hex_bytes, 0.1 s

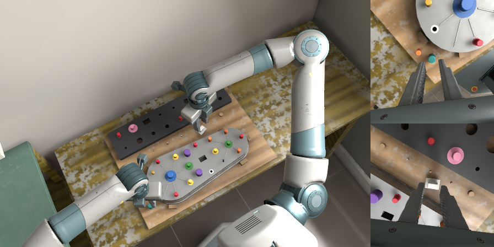R -36 1217 602, 0 100 0, 65 0 76, 31. L -216 1217 315, 0 100 0, 100 0 0, 27. Base. Camera 1292, -7 89 44, 100 8 0

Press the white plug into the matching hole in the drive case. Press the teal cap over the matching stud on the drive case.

800800800800800800C12800800800800800800CAE800800800
